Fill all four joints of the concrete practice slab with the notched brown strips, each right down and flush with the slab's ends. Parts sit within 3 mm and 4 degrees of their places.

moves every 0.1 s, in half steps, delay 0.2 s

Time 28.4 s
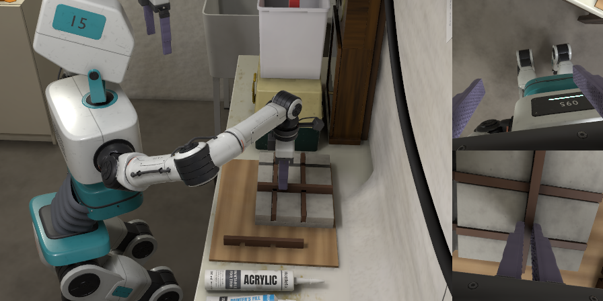C539 R530788560500600500491500400011e476725509 L441723651500600500543500410128e384691684

R500508500
R500504500500500500515
hold
hold
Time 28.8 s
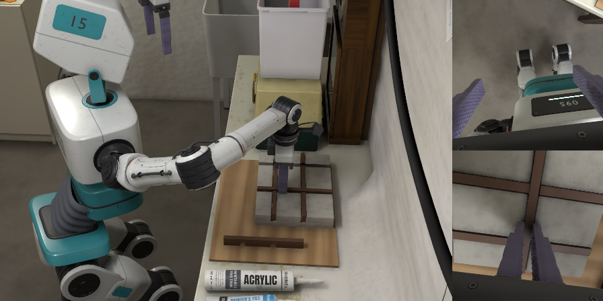C539 R530791560500600500491500400011e476725508 L441723651500600500543500410128e384691684

hold
hold
hold
R499488496
R496476490
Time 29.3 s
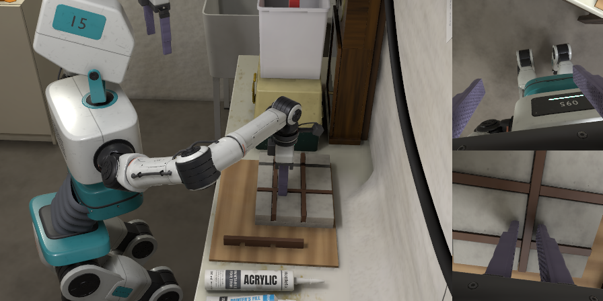C539 R530791560500600500491500400026e476725508 L441723651500600500543500410128e384691684

R486462475
R474456456
R464466436
R456480421
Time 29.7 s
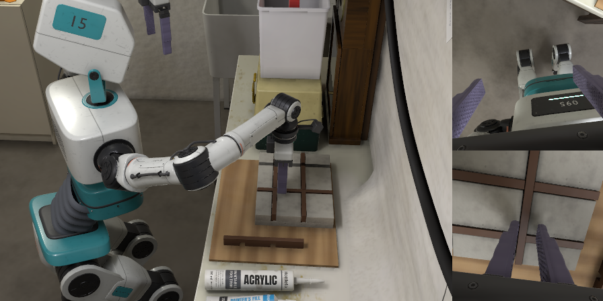C539 R527784556500600500491500400026e472725504 L441723651500600500543500410128e384691684

R451492412
R448504409e454562434
R450518411e457576440
R453528421e469596450
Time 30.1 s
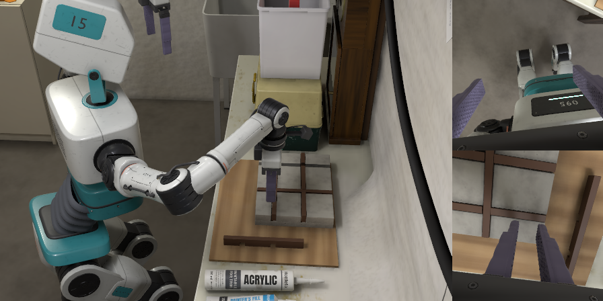C539 R517781539501600501491501400026e462737489 L441723651500600500543500410128e384691684

R468528446e482574471
R482522468497498503500e484534485
R487518477e479506489
R487516479e474494489
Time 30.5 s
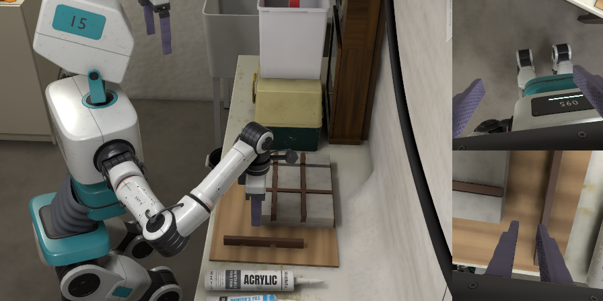C539 R509786524501600501492501400026e457753481 L441723651500600500543500410128e384691684

R487516479e467488487
R491518484500500500500
R493520490
R496514496
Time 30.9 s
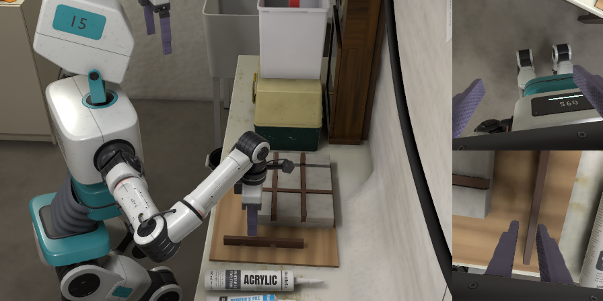C539 R507789520500600500492500400026e450750478 L441723651500600500543500410128e384691684

hold
hold
R500506500e492488500
R499514499e487480501
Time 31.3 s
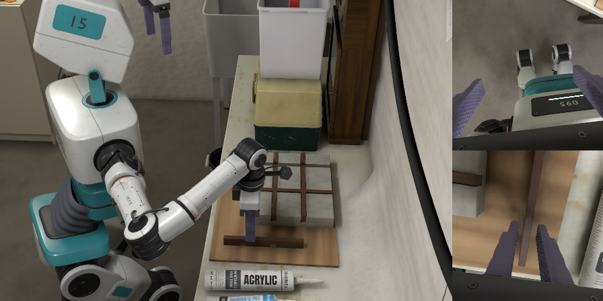C539 R506792519500600500492500400026e448749478 L441723651500600500543500410128e384691684

R500518500e486482499
R500516500e490484501
R500508500
R500502500
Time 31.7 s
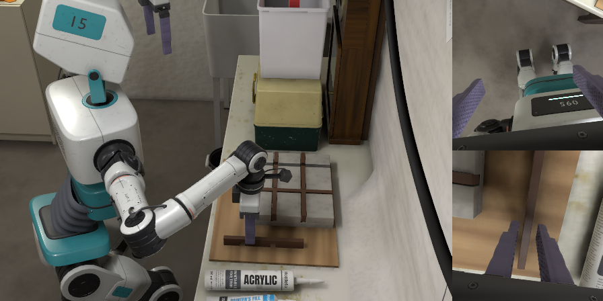C539 R506795519500600500492500400026e445745478 L441723651500600500543500410128e384691684

hold
R500500500500498500474
hold
R500500500500500500500
hold
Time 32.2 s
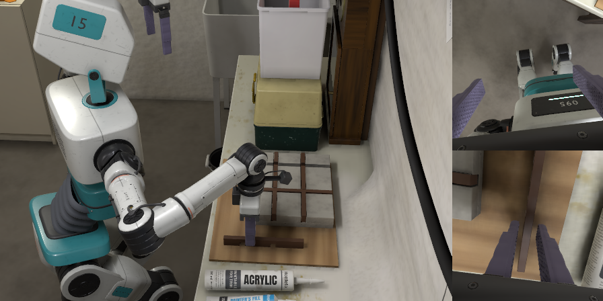C539 R506796519500600500493500400026e445745478 L441723651500600500543500410128e384691684

hold
hold
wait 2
R501486499e498484504
R501472501e498474507
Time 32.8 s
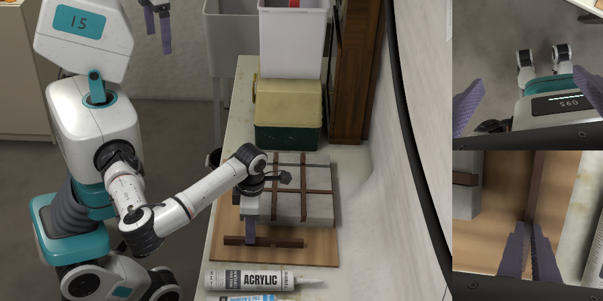C539 R506796519500600500493500400011e445745478 L441723651500600500543500410128e384691684

R504456510e502458514
R507444520e503438524
R515444540e512428535
R522450558e525434542
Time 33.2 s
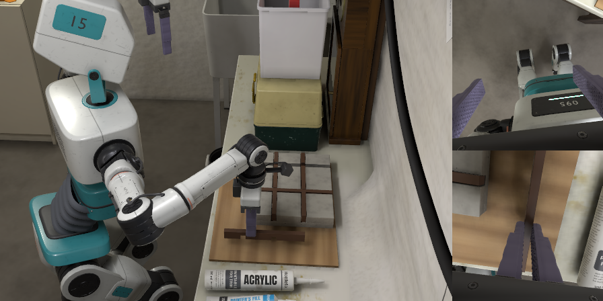C539 R507786521500600500493500400011e445735481 L441723651500600500543500410128e384691684

R527468572e534442547
R532486584
R536494594501502499500
R537500601
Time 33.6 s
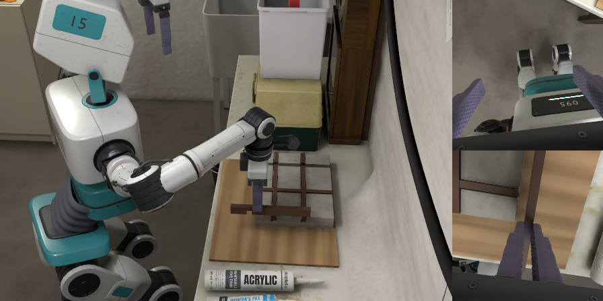C539 R513779536499600499493499400011e453720493 L441723651500600500543500410128e384691684

R538502606
R539500607e554476578
R540500604e560496573
R538500600e563514564
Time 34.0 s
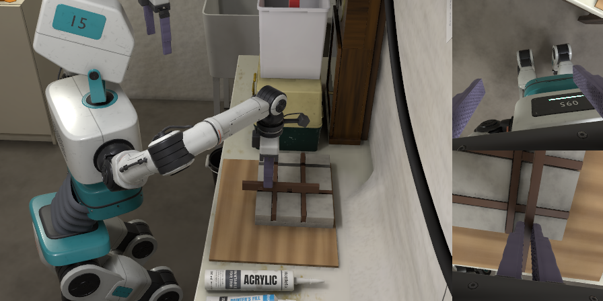C539 R521779560499600499492499400011e465712511 L441723651500600500543500410128e384691684

R535500590e560524559
R532502581e554528554
R527506567e543524548
R521510551e532520539
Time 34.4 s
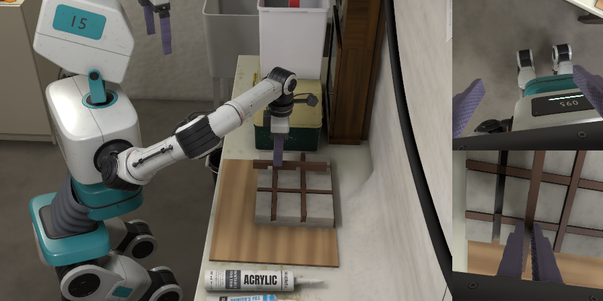C539 R529779581499600499492499400011e479716526 L441723651500600500543500410128e384691684

R514512533e520518522
R508512517e512514511
R504510507e506508500
R501506501
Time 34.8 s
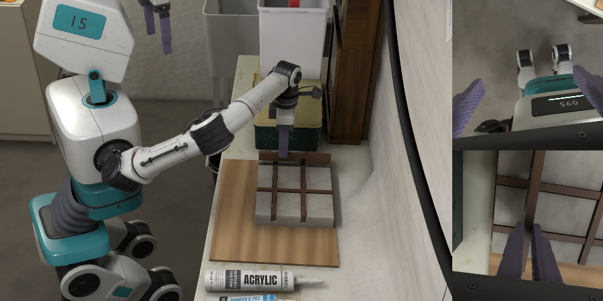C539 R532782589500600500492500400011e484720532 L441723651500600500543500410128e384691684

hold
hold
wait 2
R499504499
R499510499
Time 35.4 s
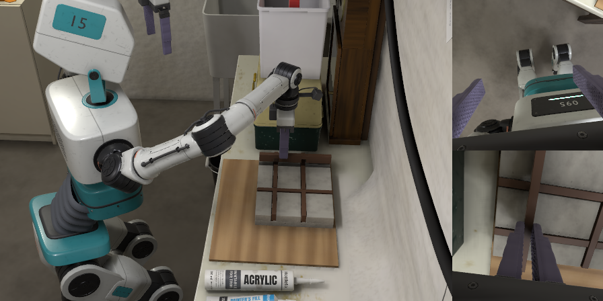C539 R532782589500600500492500400011e484720532 L441723651500600500543500410128e384691684

R500516497
R500520497
R500522500
R499522501
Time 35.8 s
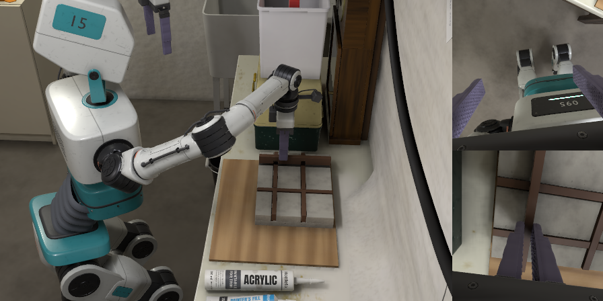C539 R532785589500600500492500400011e485721531 L441723651500600500543500410128e384691684

R500518500
R500514500
R500510500
R500506500500502500515
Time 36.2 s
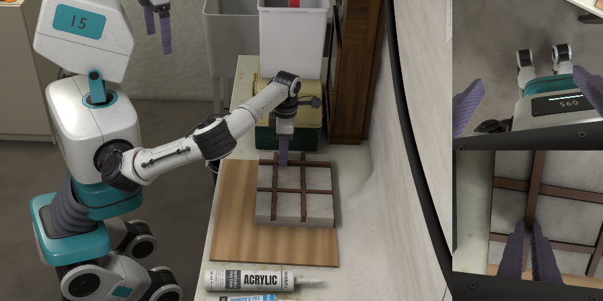C539 R532790589500600500492500400011e485722530 L441723651500600500543500410128e384691684

hold
R500500500500500500500
hold
hold
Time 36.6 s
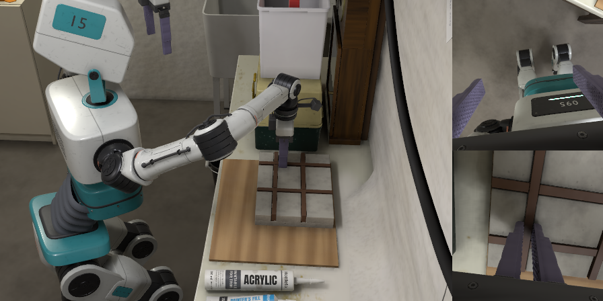C539 R532791589500600500491500400026e485722530 L441723651500600500543500410128e384691684

hold
R500484500
R499464499500500500540
R496440493500500500540
R494420487500500500540
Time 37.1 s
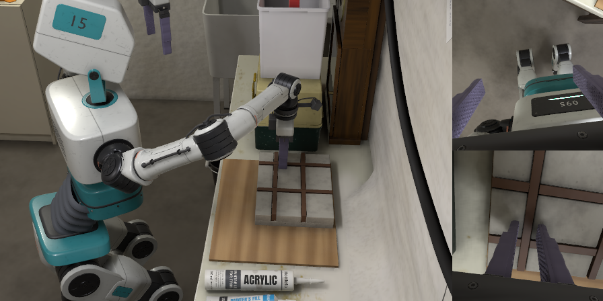C539 R532788589500600500491500400026e485721530 L441723651500600500543500410128e384691684

R490404477500500500540
R485398468500500500540e478476493
R482402465500500500540
R483412467500500500540
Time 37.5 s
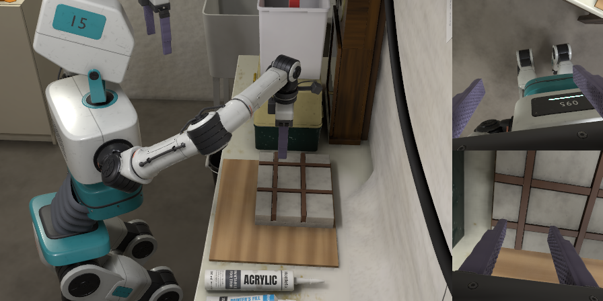C539 R530769585500600500491500400066e480716529 L441723651500600500543500410128e384691684

R487434474499500501540
R491458481499500501526
R496480490
hold
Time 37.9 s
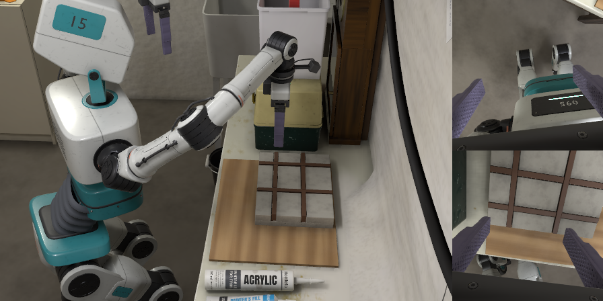C539 R527752578500600500491500400106e476711529 L441723651500600500543500410128e384691684

hold
hold
hold
hold
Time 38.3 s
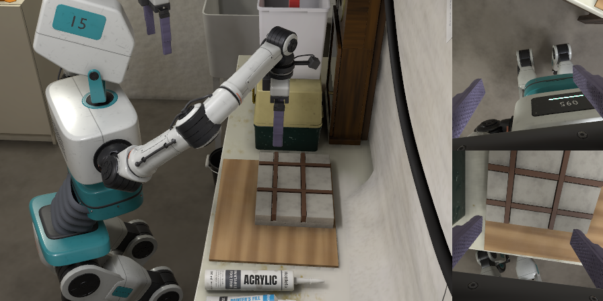C539 R526751577500600500491500400128e476711529 L441723651500600500543500410128e384691684

hold
hold
hold
hold
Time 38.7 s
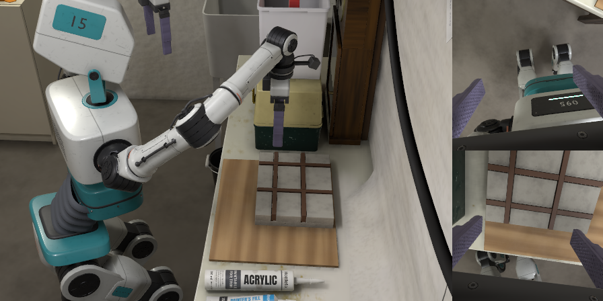C539 R526751577500600500491500400128e476711529 L441723651500600500543500410128e384691684

hold
hold
hold
hold
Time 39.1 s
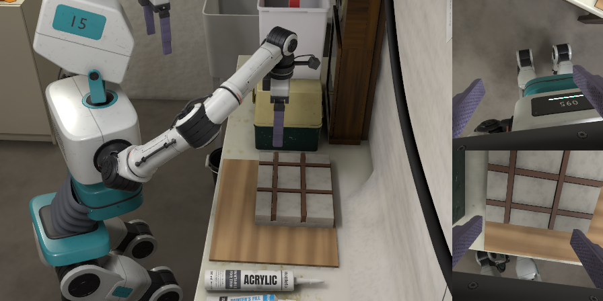C539 R526751577500600500491500400128e476711529 L441723651500600500543500410128e384691684

done
